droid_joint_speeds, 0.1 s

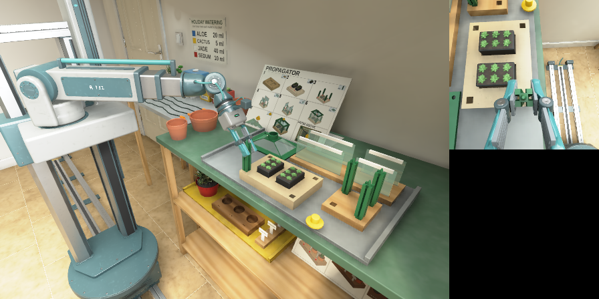R joints -45 87 39 45 -32 -61 -125, 577 387 946, 64 0 -77, 0 -100 0, 19. Torso joints 656. Base. Camera 1058 -111 1343, -67 56 -49, 66 75 -4

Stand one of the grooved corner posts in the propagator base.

[0.00, 0.00, 0.000, 0.000, 0.00, 0.00, 0.00, 1.00, 0.000, 0.000, 0.000, 0.00]
